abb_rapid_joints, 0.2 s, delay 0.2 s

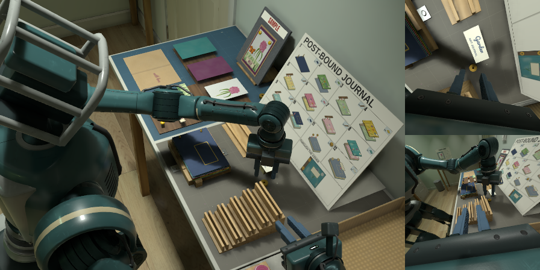R joints 32 46 0 88 -60 100 -63, 448 -275 182, 1 95 -30, 100 1 4, 18. L joints 72 -7 -56 55 53 -107 -73, 538 -42 58, 1 1 -100, 82 -57 0, 34. Torso joints 301. Base. Camera 63 -718 1021, 28 65 -71, 92 -39 0
T_ROB_R: MoveAbsJ [32.2,46.0,-0.2,88.0,-59.5,99.8,-63.2], vmax, fine, tool0;
T_ROB_R: g_MoveTo 18.3;
T_ROB_L: MoveAbsJ [71.9,-7.2,-56.3,55.4,52.7,-107.0,-73.3], vmax, fine, tool0;
T_ROB_L: g_MoveTo 33.8;
Set_torso [301.1];
Set_base [0.0,0.0,0.0];

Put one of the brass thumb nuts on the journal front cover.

T_ROB_L: MoveAbsJ [68.7,-6.8,-57.9,54.2,51.0,-103.2,-74.3], vmax, fine, tool0;
